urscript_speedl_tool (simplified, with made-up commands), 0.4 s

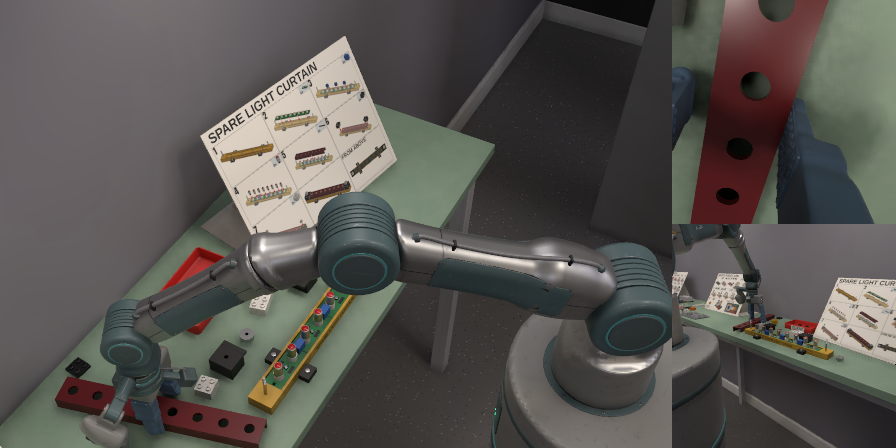R -303 1260 775, 0 100 0, -24 0 -97, 60. Base. Camera 1276, 0 71 70, 100 0 0

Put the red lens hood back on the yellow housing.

speedl(in_tool([0.000, 0.001, 0.001, 0.00, -0.01, 0.00]), a=5)
rq_move(203)
set_base([0.000, 0.000, 0.000])
